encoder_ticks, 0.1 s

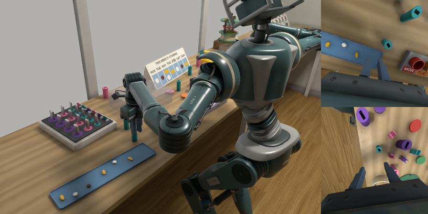R joints 86 97 -76 125 -84 98 -81, 301 -415 151, 0 0 -100, 94 34 0, 54. L joints 105 120 -102 135 -94 96 27, 211 443 92, 1 -1 -100, 20 -98 1, 19. Torso joints 314. Base. Camera -516 896 685, 68 -54 -50, -62 -79 0
3024,3153,1188,3472,1097,3165,1122,54,3239,3415,893,3589,982,3135,2359,19,314,0,0,2048

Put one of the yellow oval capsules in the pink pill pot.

3024,3153,1188,3472,1097,3165,1122,54,3236,3501,886,3538,946,3128,2246,19,314,0,0,2048
